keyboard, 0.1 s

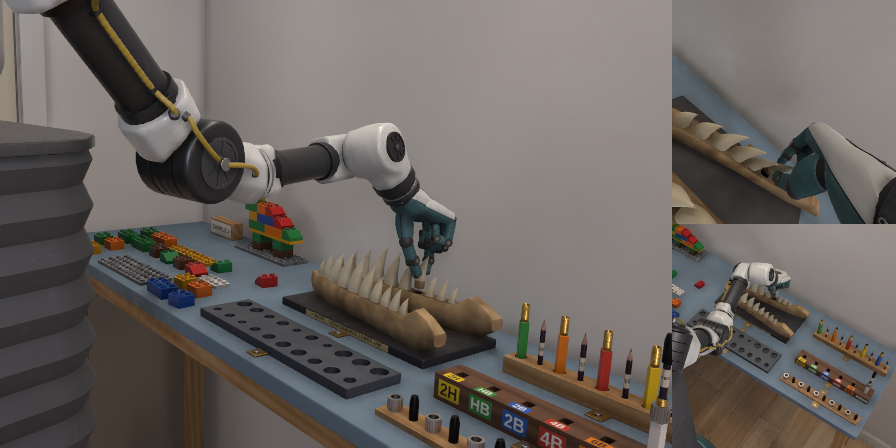R 150 298 1142, 11 99 -4, 73 -5 68, 1, tips 15 35 124, 17 58 126, 6 45 63, -10 43 56, -22 41 51. Base. Camera 1195, 1 20 98, 100 -4 0

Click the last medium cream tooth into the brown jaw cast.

> a1 f1 s1 x1
